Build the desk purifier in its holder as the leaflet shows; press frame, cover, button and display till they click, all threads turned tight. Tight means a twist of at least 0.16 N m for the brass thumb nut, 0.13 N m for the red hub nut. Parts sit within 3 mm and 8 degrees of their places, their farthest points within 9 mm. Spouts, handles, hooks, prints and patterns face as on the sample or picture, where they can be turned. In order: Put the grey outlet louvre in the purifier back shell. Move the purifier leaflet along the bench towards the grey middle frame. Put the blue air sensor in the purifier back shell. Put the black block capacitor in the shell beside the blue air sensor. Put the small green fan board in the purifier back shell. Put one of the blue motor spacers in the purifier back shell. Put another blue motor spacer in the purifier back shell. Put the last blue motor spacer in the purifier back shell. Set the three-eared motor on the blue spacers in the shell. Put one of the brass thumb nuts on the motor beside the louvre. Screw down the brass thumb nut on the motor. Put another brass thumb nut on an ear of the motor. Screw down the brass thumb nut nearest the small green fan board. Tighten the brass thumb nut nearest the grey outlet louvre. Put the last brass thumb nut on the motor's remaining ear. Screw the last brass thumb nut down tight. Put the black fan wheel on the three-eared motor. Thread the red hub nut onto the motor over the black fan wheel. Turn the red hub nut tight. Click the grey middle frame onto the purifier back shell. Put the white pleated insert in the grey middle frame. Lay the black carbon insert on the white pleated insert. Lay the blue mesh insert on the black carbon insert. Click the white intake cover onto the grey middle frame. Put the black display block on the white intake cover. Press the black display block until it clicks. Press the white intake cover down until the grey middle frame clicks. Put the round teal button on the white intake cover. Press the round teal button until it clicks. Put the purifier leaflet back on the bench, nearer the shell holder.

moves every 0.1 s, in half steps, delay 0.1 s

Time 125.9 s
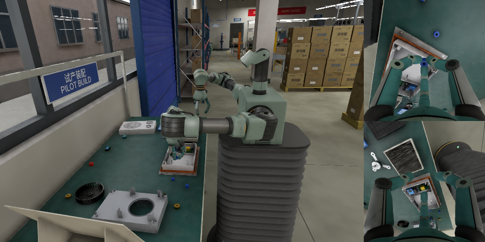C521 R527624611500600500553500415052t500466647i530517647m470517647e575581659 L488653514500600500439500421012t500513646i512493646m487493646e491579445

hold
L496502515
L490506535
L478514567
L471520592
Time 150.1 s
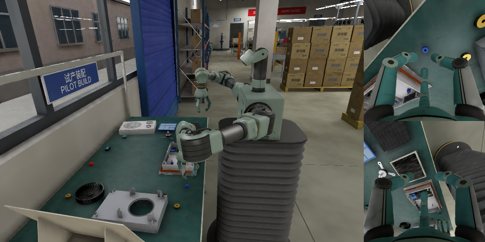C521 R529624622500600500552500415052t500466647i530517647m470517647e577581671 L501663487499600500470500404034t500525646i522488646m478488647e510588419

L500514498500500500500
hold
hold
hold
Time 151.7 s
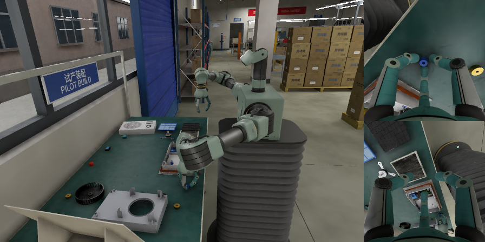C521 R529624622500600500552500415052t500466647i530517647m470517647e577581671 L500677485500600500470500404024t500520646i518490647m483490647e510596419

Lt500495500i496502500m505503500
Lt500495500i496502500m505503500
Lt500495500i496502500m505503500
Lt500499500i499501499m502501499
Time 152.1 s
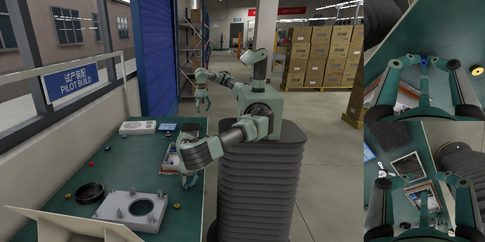C521 R529624622500600500552500415052t500466647i530517647m470517647e577581671 L500677486499600500470500404014t500514647i514492647m487493647e510596419

Lt500497498i494503497m506503496
Lt500494496i490506494m510505494
Lt500492495i488507493m512506493
Li489506494m511506494
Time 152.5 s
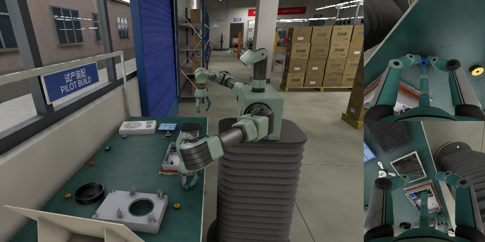C521 R529624622500600500552500415052t500466647i530517647m470517647e577581671 L500677486500600500470500404012t500513646i514492646m489494646e510596419

hold
Lt500493497
hold
Lm511505494
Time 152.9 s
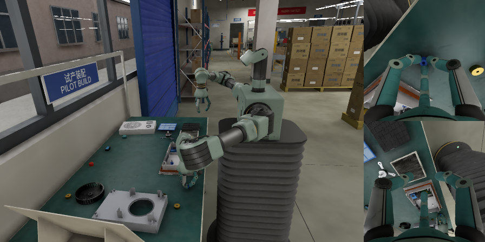C521 R529624622500600500552500415052t500466647i530517647m470517647e577581671 L500677486500600500470500404011t500513646i513492646m489494646e510596419

hold
hold
L502478504
L503460512500504500500
L502442536500524500500
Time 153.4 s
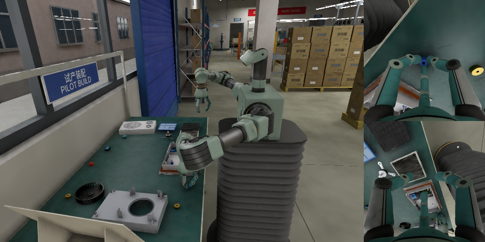C521 R529624622500600500552500415052t500466647i530517647m470517647e577581671 L501677486500600500470500404011t500513646i513492646m489494646e510596419

L503436560500548500500
L503434588500570500500e448446581
L505436604500582500500e442440604
L504444614500586500500
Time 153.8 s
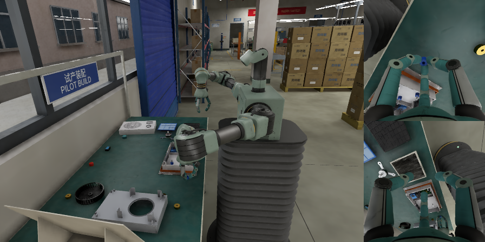C521 R529624622500600500552500415052t500466647i530517647m470517647e577581671 L501667494500600500451500413011t500513646i513492646m489494646e505589426

L505452618500588500500
L505468620500588500500i489507495m511504495
L505480622500588500500
L504490616500586500500
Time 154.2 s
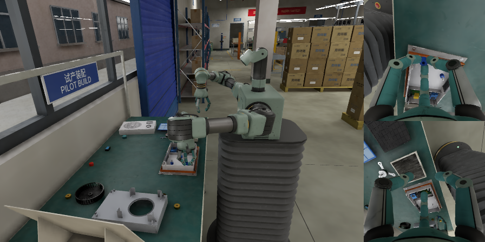C521 R529624623500600500552500415052t500466647i530517647m470517647e577581671 L501659513500600500416500446011t500513646i514492646m489494646e496581446

L505498606500580500500
L504510578502560500500
L504522550502536500500
L503530522
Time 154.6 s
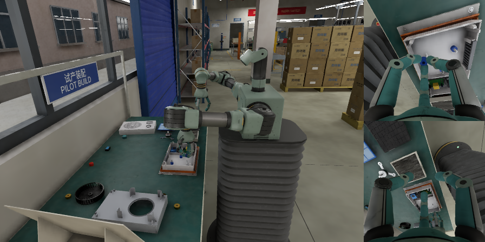C521 R529624623500600500552500415052t500466647i530517647m470517647e577581671 L501659531500600499401500489011t500513646i514493647m489494646e492578465

L503530506
L502522498
L502510498
Li488506493
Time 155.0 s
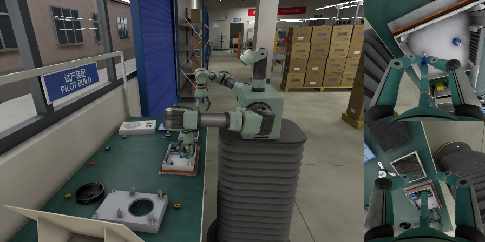C521 R529624622500600500553500415052t500466647i530517647m470517647e577581671 L502664534500600500400500495011t500513646i514493647m489494646e491582468

hold
hold
hold
hold
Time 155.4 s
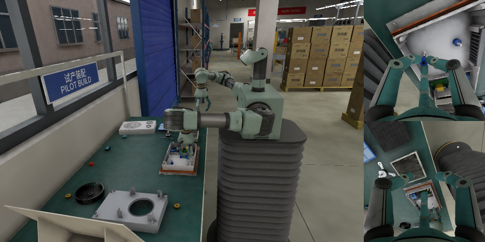C521 R529624623500600500552500415052t500466647i530517647m470517647e577581671 L502664534500600500400500495011t500513646i513493646m489494646e491582468

L502500498
L502504498
L500510500
L500512500500500498500
L500514500
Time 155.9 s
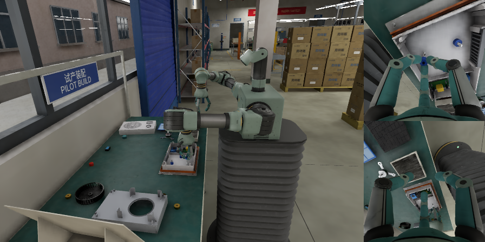C521 R529624623500600500552500415052t500466647i530517647m470517647e577581671 L501665534500600500400500495011t500513646i513493646m489494646e491583468

L500512500
L502512500
L502512498
L502514498
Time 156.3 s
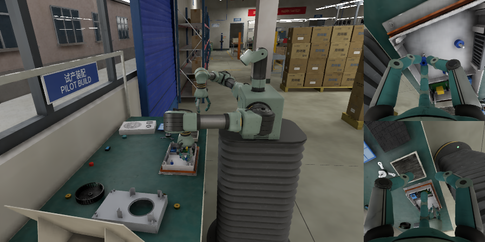C521 R529624623500600500552500415052t500466647i530517647m470517647e577581671 L501668535501600500400501495011t500513646i513493646m489494646e491585469

L502514498
L502514498
L502512498
L502512498
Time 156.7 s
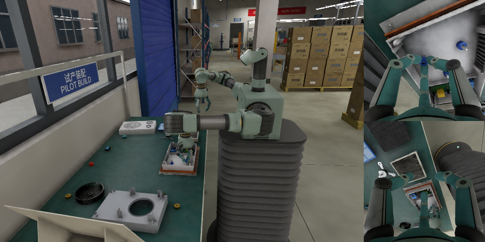C521 R529624623500600500552500415052t500466647i530517647m470517647e577581671 L501670535501600500400501495011t500513646i513493646m489494646e491587469

L502512498
L502512498
L502514498
L502514498
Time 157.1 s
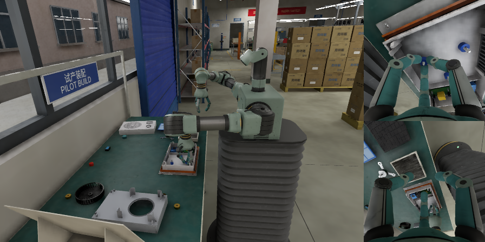C521 R529624623500600500552500415052t500466647i530517647m470517647e577581671 L501673535501600500400501495011t500513646i513493646m489494646e491588469

hold
L502504498
hold
hold
Lt500496498i492504496m507503496
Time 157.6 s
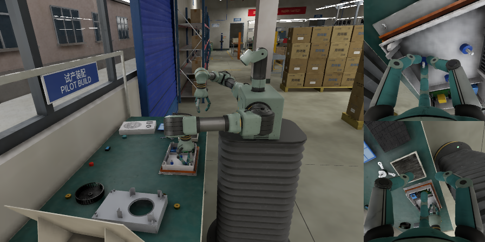C521 R529624623500600500552500415052t500466647i530517647m470517647e577581671 L501674535501600500400501495011t500513646i513493646m489494646e491590470

Lt500499499i498501499m502501499
Lt500501500i501500500m499499500
Lt500502500i502499500m498499500
Lt500503500i503498500m497498500
Lt500505500i504498500m495497500
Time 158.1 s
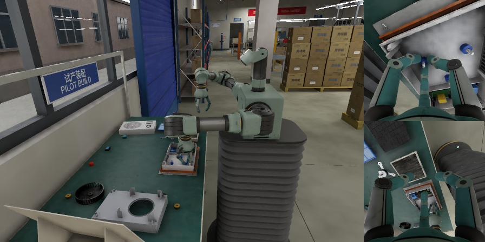C521 R529624623500600500552500415052t500466647i530517647m470517647e577581671 L501674535501600500400501495015t500515646i515492647m488493647e491590470

Li503498500m495497500
hold
hold
Lt500501500
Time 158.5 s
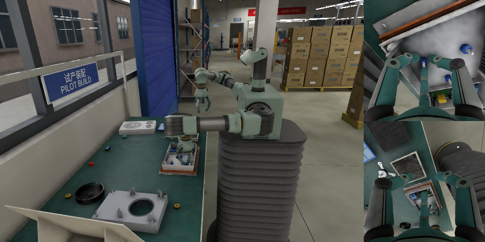C521 R529624623500600500552500415052t500466647i530517647m470517647e577581671 L501674535501600500400501495024t500520646i518490646m483490646e491590470

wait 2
R484508500500498500500t500496500i503502500m497502500 L502480500
R464520504500496500500 L502460498
R431538511500494500500 L501440494i499500500
R403554516500492500500 L502432484500498500500
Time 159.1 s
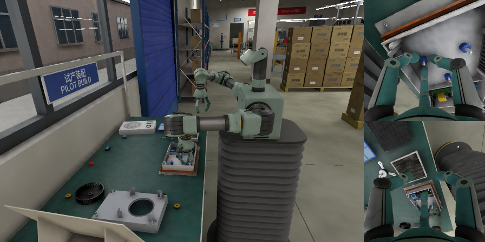C521 R527625623500600500553500415057t500463647i532518647m468518647e576581671 L501672535501600500400501495025t500520646i519490646m482490646e491588469

R381566519500490500500 L505428455500490500500
R371572520500490500500 L509430422500482500500e515450424
R368574520500490502500 L511432392500472500500e525450390
R366576521502490502500 L514432371500468500500e538450366
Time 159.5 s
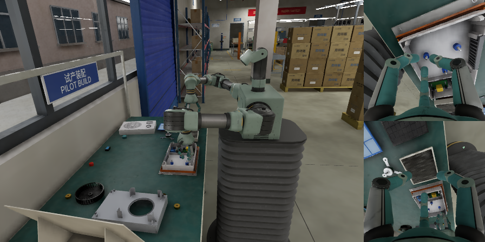C521 R510635626501600499557499418059t500462647i533519647m467519647e565584668 L502661529501600500400501491025t500520646i518490646m482490646e492581463

R366576523502488502500 L515434361500464500500
R368576522502488502500 L517432357500464500500
R370572522500488502500 L515432357500464500500
R380572521500490502500 L515432357498466500500
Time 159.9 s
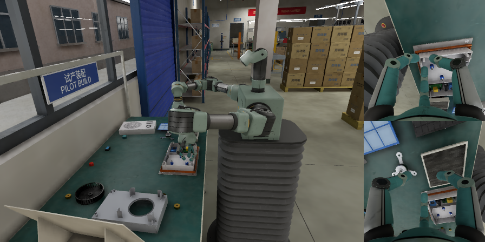C521 R488648630501600500562499422060t500462647i533519647m467519647e550589662 L503651508500600501404501472025t500520646i518490646m482490646e500573440

R409566515500492502500 L515432359498466500500
R441558509 L515432359498466500500
R472546503 L515432359500464500500e622486376
R490536501 L515432359500464500500
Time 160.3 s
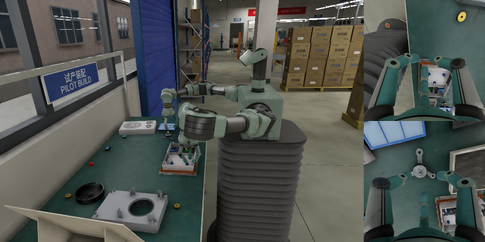C521 R472659633502600500566499425060t500462647i533519647m467519647e538595653 L505641488500600500410500456025t500520646i518490646m482490646e516569416

R500522500 L515434363500466500500
R502512500500500502500 L514438371498468500500
L511450394498474500500
L508462420498480498500
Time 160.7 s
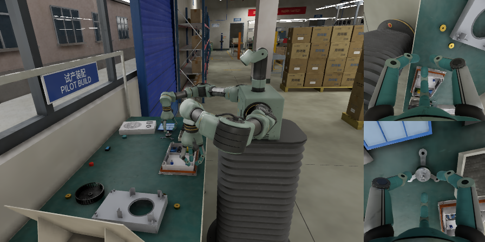C521 R469665633501600500566499425060t500462647i533519647m467519647e537597652 L507629462500600501422500437025t500520646i518490646m482490646e537570398

L504476453498488498500
hold
L501494494498498500500
hold
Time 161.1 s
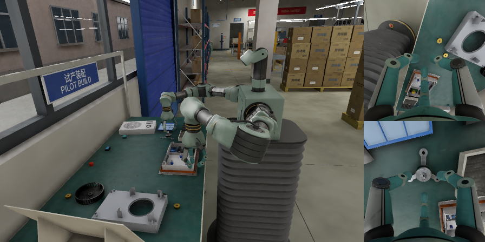C521 R469665633500600500566500425060t500462647i533519647m467519647e537598652 L508625452500600501428501431025t500520646i518490646m482490646e546572392

hold
hold
R502516504
R501534506
R501552506
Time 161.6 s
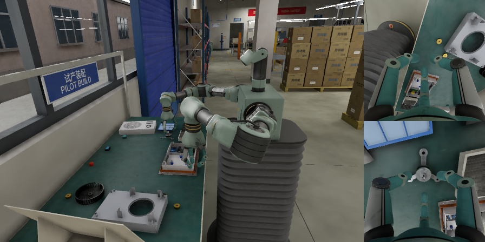C521 R469665633500600500566500425060t500462647i533519647m467519647e537598652 L508624452500600500428500430025t500520646i518490646m482490646e546572392

R500552504
R502536502
hold
R504504500
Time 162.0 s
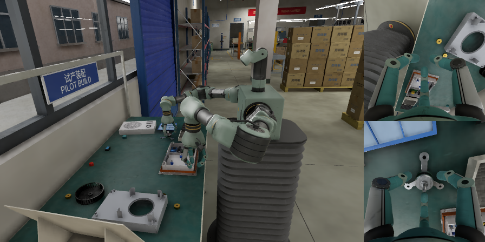C521 R469674634500600500566500425060t500462647i533519647m467519647e537602651 L508625452500600500428500430025t500520646i518490646m482490646e546572393

Rt500505500i496498500m504498500
hold
Rt500505500i496498500m504498500
Rt500505500i496498500m504498500
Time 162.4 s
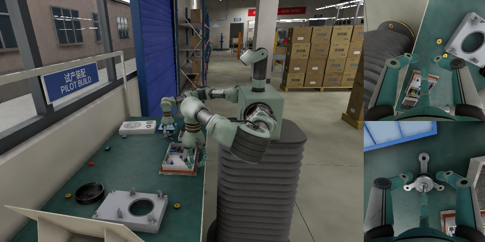C521 R469674634500600500566500425056t500464647i531518647m469518647e537603651 L508624452500600500428500430025t500520646i518490646m482490646e546572393

Rt500505500i496498500m504498500
Rt500505500i496498500m504498500
Rt500505500i496498500m504498500
Rt500501500i496498500m504498500
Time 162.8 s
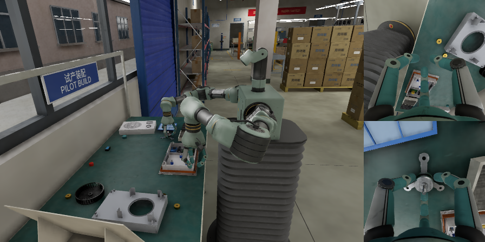C521 R469675634500600500566500425043t500471647i526515647m474515647e537603651 L508625452500600500428500430025t500520646i518490646m482490646e546572393

Ri496498500m501499500
Rt500502500i499500500
Rt500508498i494496498m507496498
Rt500512496i489494495m512493495
Ri488493495m513492495
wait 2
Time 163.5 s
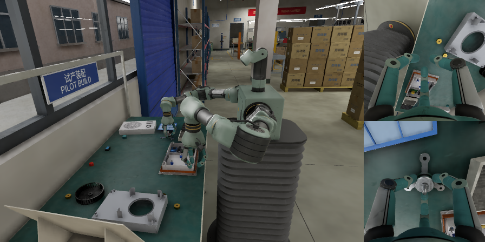C521 R469675634500600500566500425037t500474647i523513646m476514647e537603651 L508625452500600500428500430025t500520646i518490646m482490646e546572393

R501478496
R505460489
R508436467500498502500i488493495m513492495
R517424441500496500500t500511496i487492494m514491494
R525418408500494500500t500513495i485491493m516490493
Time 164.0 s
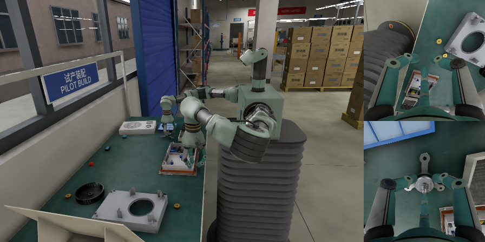C521 R469670632500600500567500425037t500474647i523513646m476514647e537600652 L508625452500600500428500430025t500520646i518490646m482490646e546572393

R532422385500492500500i484491492m517490492
R536438367500492500500
R539456356500490500500
R540474352500490500500
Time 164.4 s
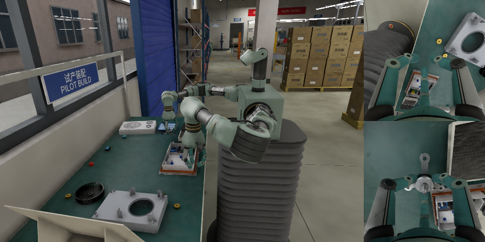C521 R474658616500600500569500428036t500474647i522513646m476514646e535595651 L508624452500600500428500430025t500520646i518490646m482490646e546572393

R540488350500490500500
R540494350500492500500
R542498348500492498500
R540496348498492498500
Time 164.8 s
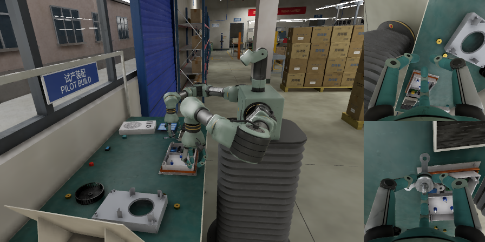C521 R479656594499600501573501431036t500474647i522513646m476514646e528595643 L508625452500600500428500430025t500520646i518490646m482490646e546572393

R542496348498490498500
R542496350498490500500
R542496350500490500500 L502496502
R539498358500492500500
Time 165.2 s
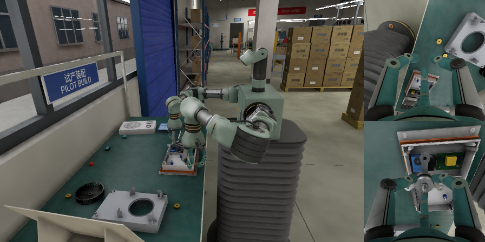C521 R486656566500600500577500436036t500474647i522513646m476514646e517597629 L508625451500600500428500430025t500520646i518490646m482490646e546572393

R535500373498492500500
R525512410498494500500
R516522448
R507528479
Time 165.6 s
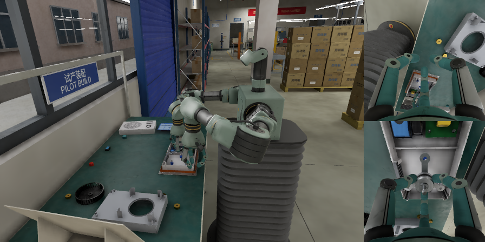C521 R491656544500600500579500439036t500474647i522513646m476514646e510599612 L508625451500600500428500430025t500520646i518490646m482490646e546572393

R503526496
R504518501
hold
hold
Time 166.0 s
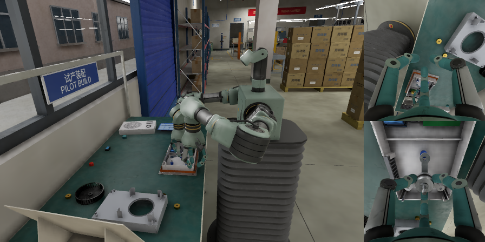C521 R492661542500600500580500440036t500474647i522513646m476514646e509602610 L508624452500600500428500430025t500520646i518490646m482490646e546572393

hold
hold
hold
hold
hold
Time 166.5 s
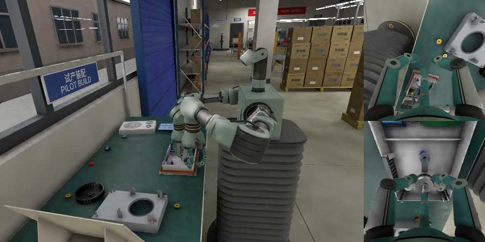C521 R492662542500600500580500440036t500474647i522513646m476514646e509602610 L508624451500600500428500430025t500520646i518490646m482490646e546572393

hold
hold
R502496504
hold
hold
Ri485491493
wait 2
R502498502
R500502502500498502500
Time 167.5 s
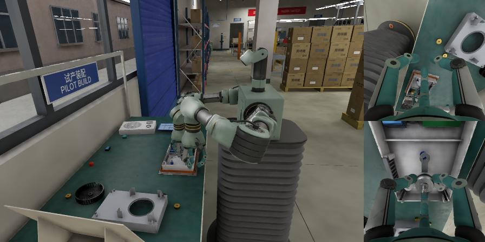C521 R492662542500600500580500440036t500474647i522513646m476514646e510602610 L508624452500600500428500430025t500520646i518490646m482490646e546572393

R500506502
R500510502
R502510502500500502500
R502512502500500502500
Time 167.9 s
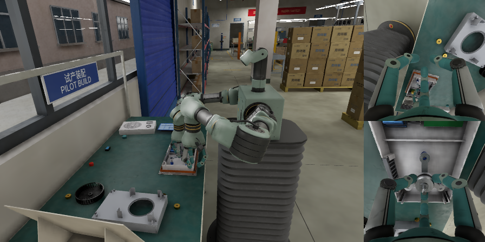C521 R492663542500600500580500440036t500474647i522513646m476514646e510603610 L508624451500600500428500430025t500520646i518490646m482490646e546572393

R502512502
R502512502
R502510502
R502510502
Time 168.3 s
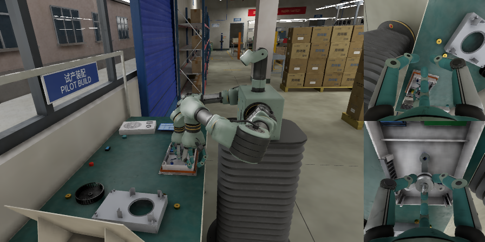C521 R492666542499600500580501440036t500474647i522513646m476514646e510605610 L508624451500600500428500430025t500520646i518490646m482490646e546572393

R502510502
R502512502
R502510502
hold
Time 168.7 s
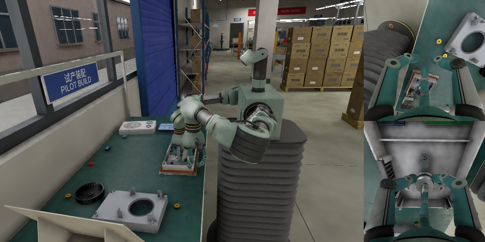C521 R492668542499600500580501440036t500474647i522513646m476514646e510606610 L508624451500600500428500430025t500520646i518490646m482490646e546572393

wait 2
R502500502t500508497i491495497m511494496
Rt500501500i498499500m502499500
Rt500499500i501501500m499501500
Rt500498500i502501500m498501500
Rt500497500i503502500m497502500
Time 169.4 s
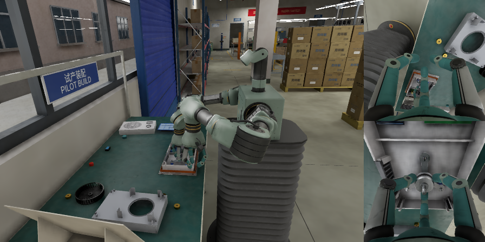C521 R492669542499600500580501440039t500473647i524514647m475514647e510607610 L508624451500600500428500430025t500520646i518490646m482490646e546572393

Rt500494500i504502500m496502500
hold
Rm499501500
Ri501501500
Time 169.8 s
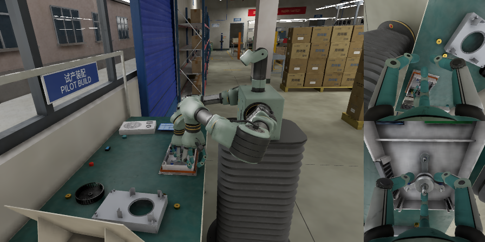C521 R492669542499600500580501440049t500467647i528516646m471517647e510607610 L508624451500600500428500430025t500520646i518490646m482490646e546572393

hold
hold
Rt500501500
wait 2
R502478502 L491510507500504500500t500504500i503498500m497498500
R504458503 L474526515498508500500
R505438505 L449550528498516500500
R508430515 L428572539496522500500
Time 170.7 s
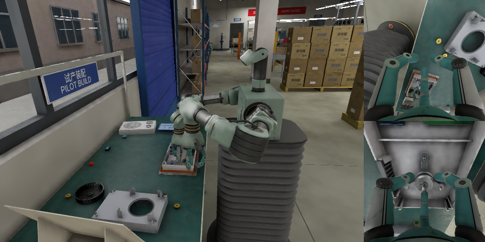C521 R492667542499600500580501440049t500467647i528516646m472517647e510606610 L507626452500600500427500432030t500523646i520489646m480489646e544572393

R519430542500504500500 L415588549496526500500e408496556
R535434572500510500500 L408596552496528500500
R549438605500514500500 L404598554496530502500
R560440624500516500500 L402598554496530502500
